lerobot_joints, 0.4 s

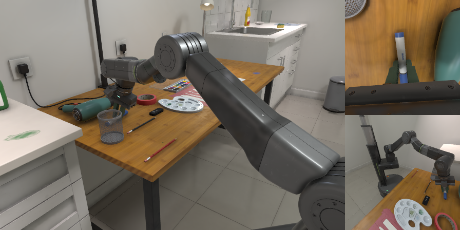R joints 58 72 25 8 65 65, 458 -713 18, 27 -20 -94, 77 -55 34, 16. Torso joints 326. Camera 391 257 457, -15 -90 -42, -99 17 -1
{"j1.pos": 58.2, "j2.pos": 72.4, "j3.pos": 24.9, "j4.pos": 7.9, "j5.pos": 64.6, "j6.pos": 65.0, "grip.pos": 14, "t1.pos": 326.3}

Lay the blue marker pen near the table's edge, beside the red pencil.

{"j1.pos": 59.3, "j2.pos": 67.0, "j3.pos": 31.6, "j4.pos": 7.7, "j5.pos": 63.9, "j6.pos": 64.6, "grip.pos": 10, "t1.pos": 326.4}
